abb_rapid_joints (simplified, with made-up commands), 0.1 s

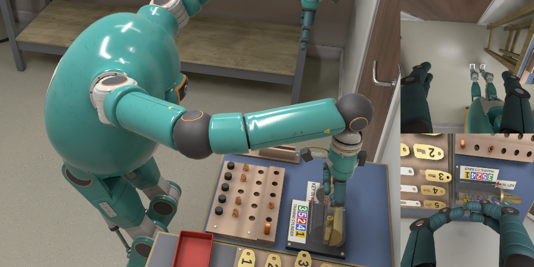R joints 122 70 -84 59 106 -101 -82, 602 -365 142, 0 3 -100, -15 99 3, 5, tips 0 -14 130, 12 5 130, -12 11 131. L joints 129 72 -75 91 -67 106 -38, 495 223 203, 0 0 -100, 0 -100 0, 126, tips 0 75 145, 12 -74 147, -12 -74 147. Torso joints 416. Base. Camera 492 -1180 974, -17 74 -65, 98 22 0
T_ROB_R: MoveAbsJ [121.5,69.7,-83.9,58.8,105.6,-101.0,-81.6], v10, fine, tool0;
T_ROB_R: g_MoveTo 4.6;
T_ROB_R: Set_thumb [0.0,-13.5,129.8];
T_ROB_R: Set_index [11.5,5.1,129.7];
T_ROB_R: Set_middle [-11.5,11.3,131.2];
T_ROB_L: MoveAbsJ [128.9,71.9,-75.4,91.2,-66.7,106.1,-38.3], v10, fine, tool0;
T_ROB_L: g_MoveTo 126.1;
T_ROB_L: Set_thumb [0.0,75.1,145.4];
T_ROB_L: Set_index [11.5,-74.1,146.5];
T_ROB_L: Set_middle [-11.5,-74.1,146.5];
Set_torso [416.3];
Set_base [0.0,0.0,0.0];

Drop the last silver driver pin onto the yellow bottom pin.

T_ROB_R: MoveAbsJ [120.9,70.0,-83.8,59.5,105.5,-100.3,-81.3], v30, fine, tool0;
T_ROB_R: g_MoveTo 0.0;
T_ROB_R: Set_thumb [0.0,-11.1,128.6];
T_ROB_R: Set_index [11.5,5.7,130.2];
T_ROB_R: Set_middle [-11.5,7.9,129.2];
